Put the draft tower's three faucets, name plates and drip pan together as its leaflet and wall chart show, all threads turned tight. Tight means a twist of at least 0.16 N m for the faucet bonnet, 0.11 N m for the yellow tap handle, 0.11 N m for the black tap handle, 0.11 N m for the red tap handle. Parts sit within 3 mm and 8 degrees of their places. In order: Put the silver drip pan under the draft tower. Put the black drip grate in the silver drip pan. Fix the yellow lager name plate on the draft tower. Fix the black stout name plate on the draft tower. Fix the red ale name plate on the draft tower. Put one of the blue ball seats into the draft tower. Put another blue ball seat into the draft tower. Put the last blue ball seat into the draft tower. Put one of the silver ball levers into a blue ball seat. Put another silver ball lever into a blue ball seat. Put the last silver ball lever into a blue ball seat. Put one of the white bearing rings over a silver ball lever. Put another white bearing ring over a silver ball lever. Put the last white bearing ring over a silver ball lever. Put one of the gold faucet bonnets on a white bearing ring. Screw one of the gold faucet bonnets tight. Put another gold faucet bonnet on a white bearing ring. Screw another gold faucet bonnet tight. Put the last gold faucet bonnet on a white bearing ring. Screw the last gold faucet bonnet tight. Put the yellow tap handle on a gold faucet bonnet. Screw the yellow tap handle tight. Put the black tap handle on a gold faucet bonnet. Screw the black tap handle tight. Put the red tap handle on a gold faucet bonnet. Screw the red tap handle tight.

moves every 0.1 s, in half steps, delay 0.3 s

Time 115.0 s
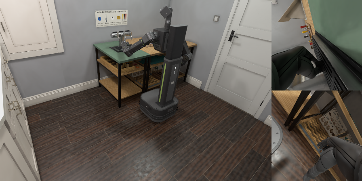C533 R642775770519598505432510573081t513490603i518589604m503590605r489590602l476588586e676671713 L479677810458548577413504451000t513470603i513452606m505462552r491464547l482465543e492656693

L501506504491500493500
L501506504493500495500
L501504504
L500504502
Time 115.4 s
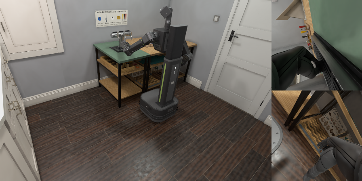C533 R642774770519598505432510573081t513490603i518589604m503590605r489590602l476588586e676671713 L479680810460555574413504450000t513470603i514452606m505462552r491464547l482465543e492655696

hold
hold
Lt505467481
hold
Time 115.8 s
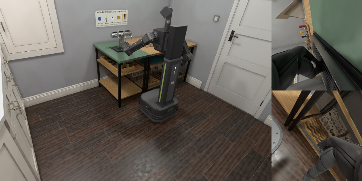C533 R642774770519598505432510573081t513490603i518589604m503590605r489590602l476588586e676671713 L478681811461557572413505450000t513470603i514452606m505462552r491464547l482465543e493655698

hold
Lt502482493i504523489
Lt499500500i500501500
Lt500501500i500499500
Li500498500
L500500500t500501499i500498499
Lt500502499i500498499
Lt500508500i499492499m500501504r500501503l500502502
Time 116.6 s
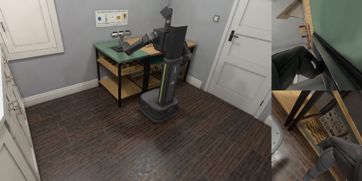C533 R642774770519598505432510573081t513490603i518589604m503590605r489590602l476588586e675671713 L479681811461557572413504450003t513472604i513450606m505462552r491464547l482465543e493655698

Lt500510501i499491500l500501502
Lt500506501m500501506r500502504l501502504
Lm500500505r500501505l501500503
Lm500500505r500500503l500500502
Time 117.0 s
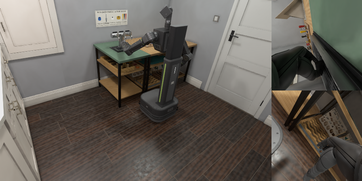C533 R642774770519598505432510573081t513490603i518589604m503590605r489590602l476588586e675671713 L478681811461557572413504450010t513477603i513445605m505463554r491465548l481466544e493655698

Lm500501503r500499503l500500501
Li500501500m500500502r500500502l500500501
Ll500500501
L503492494l500500501
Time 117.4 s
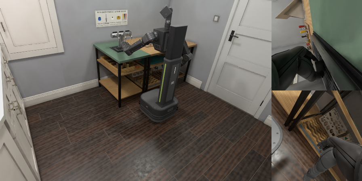C533 R642774770519598505432510573081t513490603i518589604m503590605r490590602l476588586e676671713 L478681811461557572413504450016t513481604i513440605m505464561r491466554l482467548e493655698

L510482486m500500501r500500501l500500501
L519472473
L530468457
L540468442l501500501
L549470431
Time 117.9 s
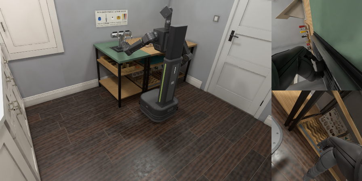C533 R642775770519598505432510573081t513490603i518589604m503590605r489590602l476588586e676671713 L479680811461557572413504450016t513481604i513440605m505464562r491466555l481467549e492655697

L553476428
L551478432l500501500
L544482439
L537484448
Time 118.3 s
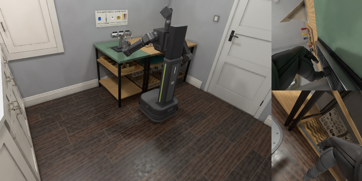C533 R642774770519598505432510573081t513490603i518589604m503590605r489590602l476588586e676671713 L486674801461557572414504450016t513481604i513440605m505464562r491466556l482467550e489654684

L529488462
L517492477
hold
hold
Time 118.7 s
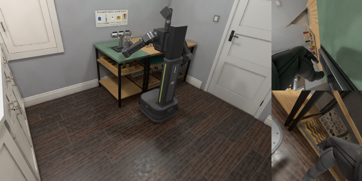C533 R642774770519598505432510573081t513490603i518589604m503590605r489590602l476588586e675671713 L493672791461557572414504450016t513481604i513440605m505464562r492466556l482467550e488653675

hold
hold
Lt500503501i500495501m500500503
Lt500512502i500486502m499498517
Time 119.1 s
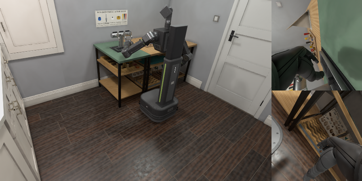C533 R642774770519598505432510573081t513490603i518589604m503590605r489590602l476588586e675671713 L494671789461557572413504450016t513481604i513440605m505464562r492466556l482468550e488653674

Lt500522501i503480501m498480535
Lt500525498i506478498m498456537
Lt500518497i505484497m501451523
Li504491498m502469507
Lm502484500
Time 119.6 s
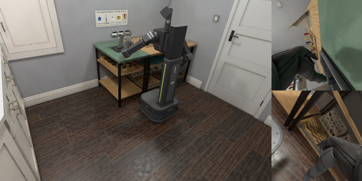C533 R642774770519598505432510573081t513490603i518589604m503590605r489590602l476588586e675671713 L494671789461557572413504450046t512497606i514423607m504455591r492466556l482468550e488653674

hold
Li501500500
Lm500499500
hold
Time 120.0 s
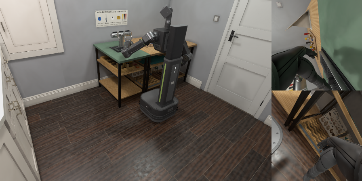C533 R642774770519598505432510573081t513490603i518589604m503590605r489590602l476588586e675671713 L494671789461557572413504450081t512510603i519411604m505411605r492466556l482468550e488653674

L502496498500498500500t500498501i500505501m500503500
L499482494497492496500t500492501i500511501m500509500
L498464486495486491500t500488501i500514500m500512500
L492432471492480485500t500488501i500511500m500512500
L488404455491476481500i500511500m500512500
L484384444491474481500t500496499i500513500m500512500
